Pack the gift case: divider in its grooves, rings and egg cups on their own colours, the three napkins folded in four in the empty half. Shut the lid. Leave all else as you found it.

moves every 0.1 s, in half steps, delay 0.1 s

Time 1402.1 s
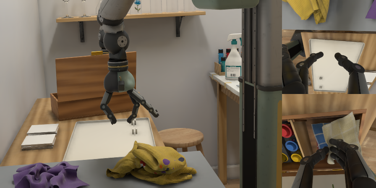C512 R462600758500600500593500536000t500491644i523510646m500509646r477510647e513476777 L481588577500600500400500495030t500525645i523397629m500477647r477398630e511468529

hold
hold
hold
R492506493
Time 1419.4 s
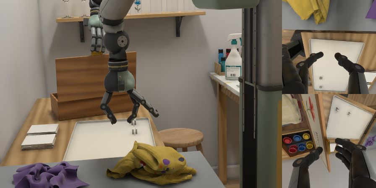C512 R453554718496592462533465412034t500474645i523525647m500525646r477525647e519468781 L481587577500600500400500495030t500525645i523397629m500477647r477398630e511468529

R500526504
R501520502
R503512501
R503506501
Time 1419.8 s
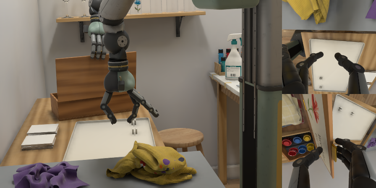C512 R453561719496592462533465412034t500474645i523525647m500525646r477525647e518470780 L481588577500600500400500495030t500525645i523397629m500477647r477398630e511468529

hold
hold
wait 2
R503496501
R500496504498500501500
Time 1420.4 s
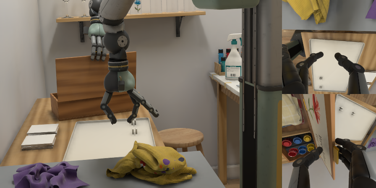C512 R453562720496592462533466412034t500474645i523525647m500525646r477525647e518470780 L481587577500600500400500495030t500525645i523397629m500477647r477398630e511468529

R499494507
R498494510498502501500
R498492513496502502500
R499492514
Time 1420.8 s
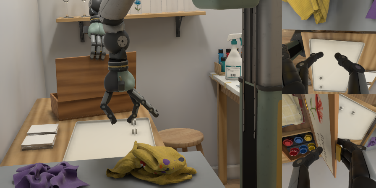C512 R452561722495592461533464413034t500474645i523525647m500525646r477525647e519470781 L481587577500600500400500495030t500525645i523397629m500477647r477398630e511468529

R496490518496500502500
R494490519496502502500
R495492521496502500500
R494492523494500501500
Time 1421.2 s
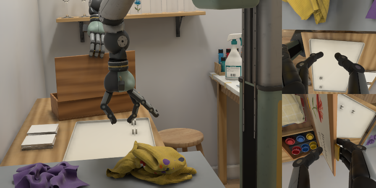C512 R450559726494591458533462413034t500474645i523525647m500525646r477526647e521469781 L481587577500600500400500495030t500525645i523397629m500477647r477398630e511468529

R493492524495500503500
R493494524495502503500
R493498524495502503500
R492502527495502503500
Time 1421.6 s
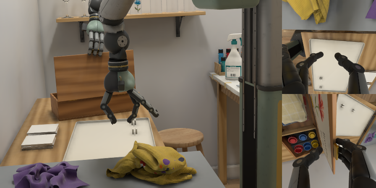C512 R448558731492589454533459415034t500474645i523525647m500525646r477525647e522469782 L481587577500600500400500495030t500525645i523397629m500477647r477398630e511468529

R494502526496502502500
R493504529496502500500
R492506527495502503500
R492506527493502504500
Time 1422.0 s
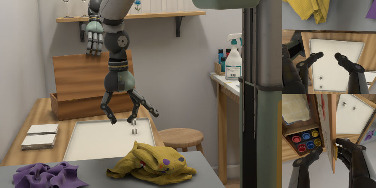C512 R446560738491587451532456416034t500474645i523525647m500525646r477525647e523469782 L481587577500600500400500495030t500525645i523397629m500477647r477398630e511468529

R491506530493502504500
R493510529495504503500
R494512526495504503500
R494510526495502503500
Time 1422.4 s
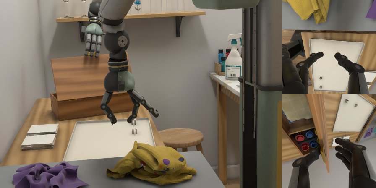C512 R444562744488584447531453418034t500473645i523525647m500525646r477525647e523469782 L481587577500600500400500495030t500525645i523397629m500477647r477398630e511468529

R493508522495502503500
R496508518495502503500
R499506512
R499502507499502503500
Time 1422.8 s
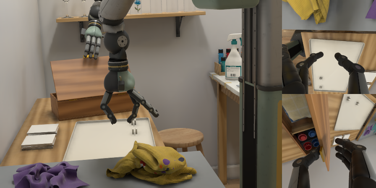C512 R442564749486582444531450419034t500473645i523525647m500525646r477525647e522470782 L481588577500600500400500495030t500525645i523397629m500477647r477398630e512468529

hold
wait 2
R502498499t500501499
hold
R504496498 L502498499
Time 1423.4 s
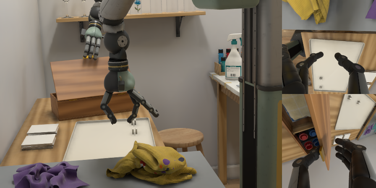C512 R441565750485581444531450419034t500473645i523525647m500525646r477525647e522471782 L481587577500600500400500495030t500525645i523397629m500477647r477398630e512468529

Re497506499 Le500502500
Rt500502500e500514500 Le501506497
R504496498e501520502 L504498498e503508496
Re503524501 Le504510495
Re503528501 L501496497e504512495
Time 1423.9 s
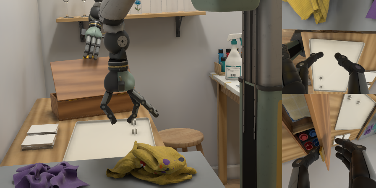C512 R442565750485581444531450419034t500473645i523525647m500525646r477525647e523473782 L481588578500600500400500495030t500525645i523397629m500477647r477398630e512469528

Re503530501 Le504512495
Re503530501 Le505512497
Re501532502 Le505514497
Re501534502 Le505514497
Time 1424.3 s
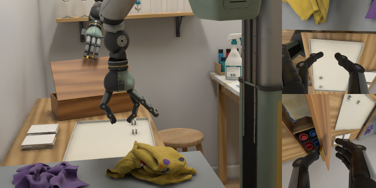C512 R442565750485581444531450419034t500473645i523525647m500525646r477525647e525478783 L481587577500600500400500495030t500525645i523397629m500477647r477398630e513471527

R504498498e500536500 L504500498e505516497
Re500532500 L502500499e505514497
Re497524499 Le502510499
L502500499
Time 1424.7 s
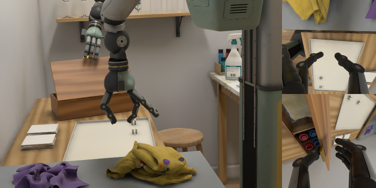C512 R442565750485581444531450419033t500474645i523525647m500525646r477525647e526485783 L481587577500600500400500495030t500525645i523397629m500477647r477398630e515474526

Rt500501500
L502500499
hold
hold
